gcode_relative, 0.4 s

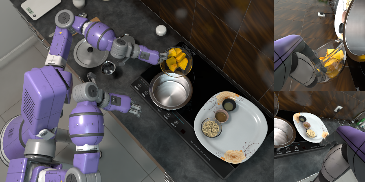R 414 75 412, 0 0 -100, 100 0 0, 96, tips 15 -12 123, 21 106 124, 4 106 125, -13 107 122. L 558 388 273, 59 50 -63, -76 61 -23, 0, tips 14 -38 123, 22 -51 125, 3 -52 126, -12 -59 123. Camera 578 -305 1534, -10 37 -92, 100 6 -8

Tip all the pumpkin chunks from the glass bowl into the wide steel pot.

T1 G91 G1 X0.0 Y0.1 Z0.0
T2 G91 G1 X0.0 Y1.0 Z0.9 A0.0 B0.0 C0.0 S0.2
